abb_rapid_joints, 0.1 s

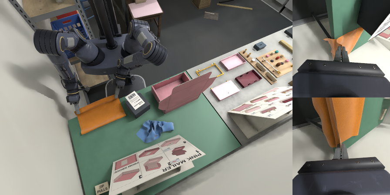R joints -18 54 -43 138 -14 -52 -89, 423 -278 865, 67 -9 -73, 73 20 65, 2. L joints -2 69 24 139 14 -68 78, 359 -25 866, 62 -43 -66, 78 21 59, 2. Torso joints 563. Base. Camera 857 116 1754, -45 6 -89, 19 98 -3
T_ROB_R: MoveAbsJ [-18.3,54.0,-43.5,138.1,-14.3,-51.6,-89.4], vmax, fine, tool0;
T_ROB_R: g_MoveTo 1.8;
T_ROB_L: MoveAbsJ [-1.9,69.2,23.7,139.0,14.5,-68.3,77.9], vmax, fine, tool0;
T_ROB_L: g_MoveTo 1.8;
Set_torso [563.0];
Set_base [0.0,0.0,0.0];

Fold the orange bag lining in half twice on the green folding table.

T_ROB_R: MoveAbsJ [-26.3,44.4,-46.8,134.9,-15.8,-32.0,-89.3], vmax, fine, tool0;
T_ROB_R: g_MoveTo 3.6;
T_ROB_L: MoveAbsJ [-0.3,59.2,26.9,138.7,20.3,-56.7,76.1], vmax, fine, tool0;
T_ROB_L: g_MoveTo 4.4;
Set_base [-0.1,0.0,0.0];
